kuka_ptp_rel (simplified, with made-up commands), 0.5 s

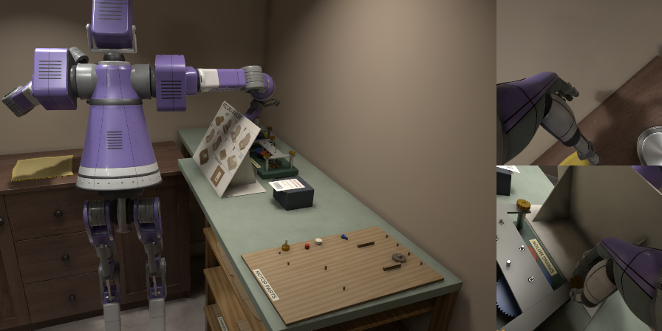R joints 108 79 -120 64 122 -99 -150, 279 -534 109, 0 0 -100, -64 77 0, 19, tips 15 32 123, 23 66 125, 6 64 124, -10 41 61. L joints 68 42 -40 117 44 -99 47, 496 175 245, 0 0 -100, -100 0 0, 96, tips 15 12 123, 21 -106 124, 4 -106 125, -13 -107 122. Torso joints 514. Base. Camera -1440 -176 725, 90 -19 -39, -19 -98 4

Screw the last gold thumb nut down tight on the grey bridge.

R: PTP_REL {A1 -2.14, A2 10.90, A3 4.91, A4 4.75, A5 10.72, A6 14.31, A7 30.14}
R: GRIP(3.2)
R: SET_ring({ring_x 0.0, ring_y 1.4, ring_z -3.3})
